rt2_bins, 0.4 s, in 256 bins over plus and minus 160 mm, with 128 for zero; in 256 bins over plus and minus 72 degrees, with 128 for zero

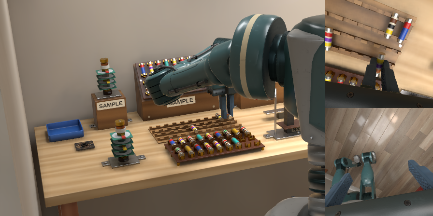R 306 -294 289, 0 0 -100, 0 -100 0, 110. L 432 460 51, 0 -1 -100, 78 -63 1, 11. Base. Camera -1017 -179 648, 81 48 -34, 49 -87 -7

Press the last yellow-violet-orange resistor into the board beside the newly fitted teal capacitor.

0 128 128 128 128 128 128 0 105 108 134 129 128 202 255 128 128 128
